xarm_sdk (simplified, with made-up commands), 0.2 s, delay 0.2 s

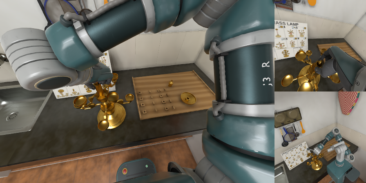R 411 96 281, 21 23 -95, 77 -64 2, 12, tips 16 27 124, 16 62 125, 7 45 63, -10 43 56, -22 42 51. Base. Head -10 50. Camera 129 -15 543, 63 -11 -77, -18 -98 0
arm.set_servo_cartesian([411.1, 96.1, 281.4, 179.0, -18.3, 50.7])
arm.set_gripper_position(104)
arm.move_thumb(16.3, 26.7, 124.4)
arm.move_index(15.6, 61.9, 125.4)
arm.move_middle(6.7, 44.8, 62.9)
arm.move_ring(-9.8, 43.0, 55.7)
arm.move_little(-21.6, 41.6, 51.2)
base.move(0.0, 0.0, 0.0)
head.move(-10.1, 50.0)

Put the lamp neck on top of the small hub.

arm.set_servo_cartesian([411.0, 95.6, 280.7, 179.1, -19.2, 50.7])
arm.set_gripper_position(135)
arm.move_thumb(16.1, 23.7, 124.5)
arm.move_index(15.4, 64.6, 125.5)
arm.move_middle(6.6, 44.8, 62.8)
arm.move_ring(-9.9, 43.3, 55.3)
arm.move_little(-21.2, 41.5, 51.3)
base.move(-0.2, 0.1, 0.0)
